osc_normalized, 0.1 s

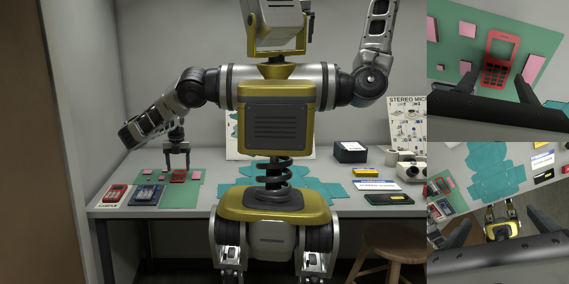R 338 -47 554, 0 0 -100, 0 -100 0, 110. L 416 394 44, -1 0 -100, 13 -99 0, 69. Base. Camera -869 4 589, 94 17 -31, 17 -98 -3

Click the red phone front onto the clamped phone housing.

[0.000, 0.000, 0.000, 0.000, 0.000, 0.000, -1.00, 0.004, 0.004, -0.024, 0.000, 0.000, 0.000, -0.26, 0.000, 0.000, 0.000]
